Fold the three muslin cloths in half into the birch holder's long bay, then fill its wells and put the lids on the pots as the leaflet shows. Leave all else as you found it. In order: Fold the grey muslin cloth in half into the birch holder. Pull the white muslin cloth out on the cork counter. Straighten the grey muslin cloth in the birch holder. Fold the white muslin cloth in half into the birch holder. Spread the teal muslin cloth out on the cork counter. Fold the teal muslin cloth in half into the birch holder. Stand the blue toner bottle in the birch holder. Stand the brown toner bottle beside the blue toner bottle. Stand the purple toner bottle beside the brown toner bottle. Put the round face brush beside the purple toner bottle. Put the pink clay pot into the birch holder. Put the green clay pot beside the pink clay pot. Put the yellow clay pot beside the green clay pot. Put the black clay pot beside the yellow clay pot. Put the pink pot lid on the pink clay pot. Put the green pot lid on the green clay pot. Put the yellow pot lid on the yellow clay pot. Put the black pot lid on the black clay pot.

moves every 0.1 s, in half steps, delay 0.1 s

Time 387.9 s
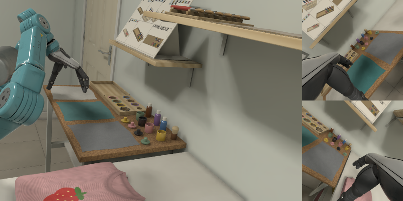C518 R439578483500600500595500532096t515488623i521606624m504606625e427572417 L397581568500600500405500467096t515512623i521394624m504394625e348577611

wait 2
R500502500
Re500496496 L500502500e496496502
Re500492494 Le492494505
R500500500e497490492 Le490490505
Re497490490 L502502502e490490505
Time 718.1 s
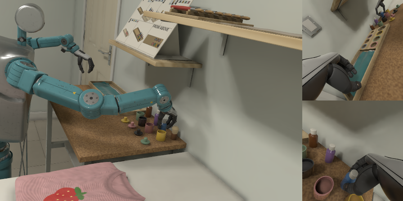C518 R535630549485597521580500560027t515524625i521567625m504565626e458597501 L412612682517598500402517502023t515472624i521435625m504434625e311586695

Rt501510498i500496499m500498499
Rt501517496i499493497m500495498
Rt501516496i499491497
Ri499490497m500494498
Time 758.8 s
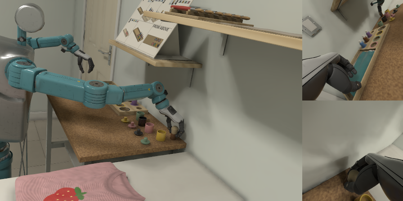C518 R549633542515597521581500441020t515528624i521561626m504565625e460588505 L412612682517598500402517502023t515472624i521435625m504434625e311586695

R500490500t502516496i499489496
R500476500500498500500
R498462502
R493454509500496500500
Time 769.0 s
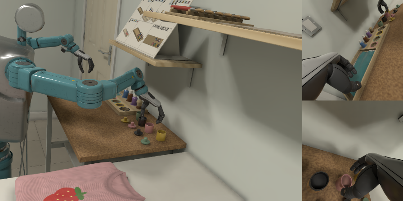C518 R519627553499600500599501489056t515511625i521583625m504582625e457584492 L412612682517598500402517502023t515472624i521435625m504434625e311586695

R502526498
R502526498
R500522498
R500516500
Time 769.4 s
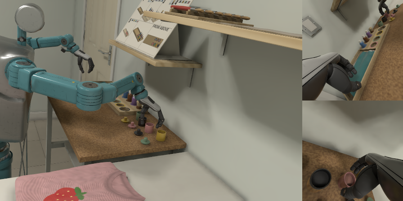C518 R519632552499600500599501489056t515511625i521583625m504583625e457586492 L412612682517598500402517502023t515472624i521435625m504434625e311586695

R500508500
hold
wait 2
Rt500505500i500495500m500495500
hold
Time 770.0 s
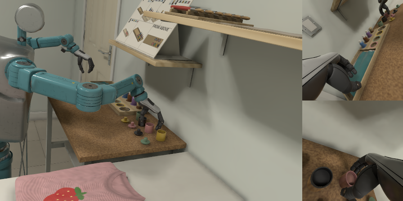C518 R519633552499600500599501489056t515511625i521583625m504583625e457587492 L412612682517598500402517502023t515472624i521435625m504434625e311586695

Rt500505500i500495500m500495500
Rt500504500i500495500m500495500
Rt500504500i500495500m500495500
Rt500504500i500495500m500495500
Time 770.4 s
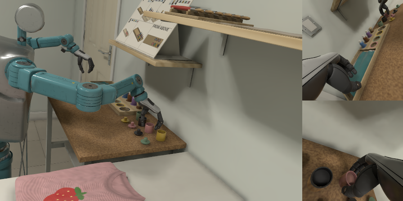C518 R519633552499600500599501489045t515516625i521577626m504577625e457587492 L412612682517598500402517502023t515472624i521435625m504434625e311586695

Rt500504500i500495500m500495500
Rt500505500i500495500m500495500
Rt500501500i500499500m501500500
Rt500506499i500496499m500499500
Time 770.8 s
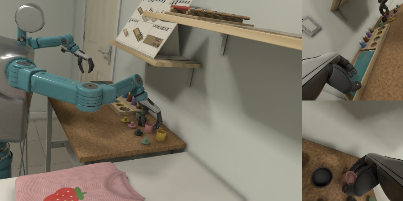C518 R519633552500600500599500489037t515519625i521572626m504571625e457587492 L412612682517598500402517502023t515472624i521435625m504434625e311586695

Rt501513497i500493498m500497499
Rt501517496i500490497m500495498
hold
Rt501516497i499488498m500494499
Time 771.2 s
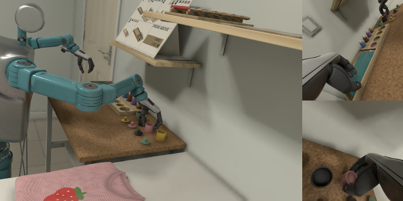C518 R519633552499600500599501489035t515521624i522571625m504571625e457587492 L412612682517598500402517502023t515472624i521435625m504434625e311586695

Rm500494499
hold
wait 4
R498488500
R498474502
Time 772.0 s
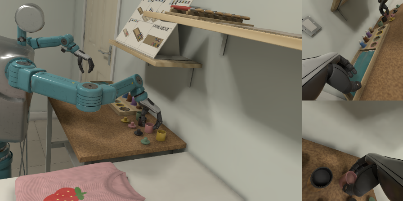C518 R519633552499600500599501489035t515521624i521571626m504570625e457587492 L412612682517598500402517502023t515472624i521435625m504434625e311586695

R498454502e502476502
R494444504
R480450524
R464464549500500498500
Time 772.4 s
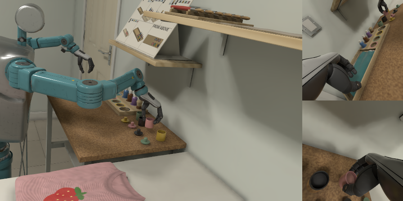C518 R519625553500600500599500489035t515521625i521570626m504570625e457583492 L412612682517598500402517502023t515472624i521435625m504434625e311586695

R453480568
R447492574
R445500574e512494553
R443502574e510492555
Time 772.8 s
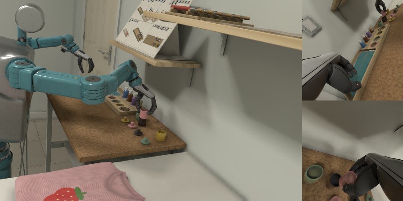C518 R508620567501600500599499489035t515521625i521570626m504570625e460581502 L412612682517598500402517502023t515472624i521435625m504434625e311586695

R445500574e508494560
R446500576e507498564
R446500576e503498568
R448500576e501498570
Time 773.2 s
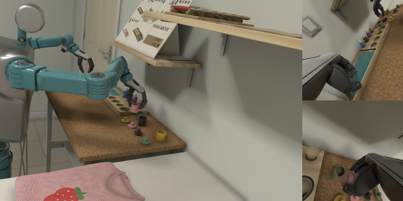C518 R498620581501600500599499489035t515521625i521570626m504570625e461581511 L412612682517598500402517502023t515472624i521435625m504434625e311586695

R450502578e497498572
R452504580
R454502582
R454502582
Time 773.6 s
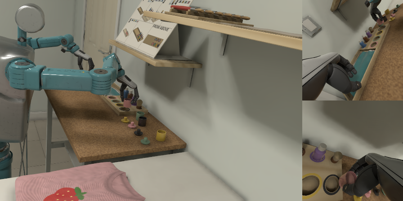C518 R487621597500600500599500489035t515521625i521570626m504570625e460580527 L412612682517598500402517502023t515472624i521435625m504434625e311586695

R456504582
R456506582e472496580
R456506580e468494577
R456502580e462496579
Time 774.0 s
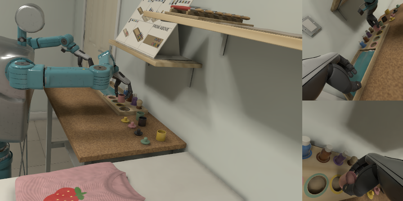C518 R477621615500600500599500489035t515521625i521570626m504570625e455581545 L412612682517598500402517502023t515472624i521435625m504434625e311586695

R456504582e456496578
R456504582e448484578
R461508569e451486566
R468512557e456498553
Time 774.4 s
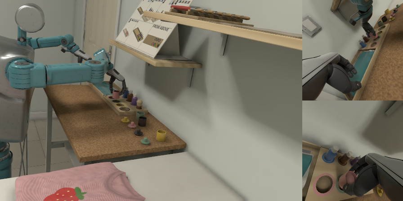C518 R467622634500600500599500489035t515521625i521570626m504570625e443578565 L412611682517598500402517502023t515472624i521435625m504434625e311586695

R479514540
R486512529
R493508515
hold
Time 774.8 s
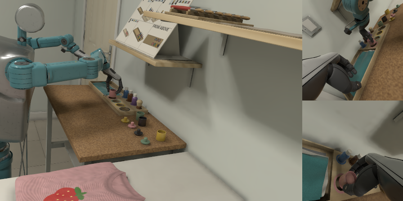C518 R462625641500600500599500489035t515521625i521570626m504570625e438579570 L412612682517598500402517502023t515472624i521435625m504434625e311586695

R500500500
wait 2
R500500500
R500502500
R500506500
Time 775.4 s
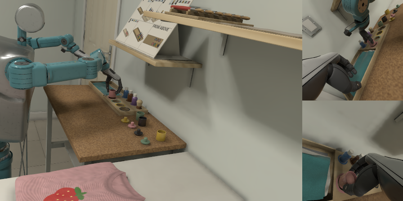C518 R462626642500600500599500489035t515521625i521570626m504570625e437579571 L412612682517598500402517502023t515472624i521435625m504434625e311586695

R500510500
R500510500
R500510500
R500510500t502517496
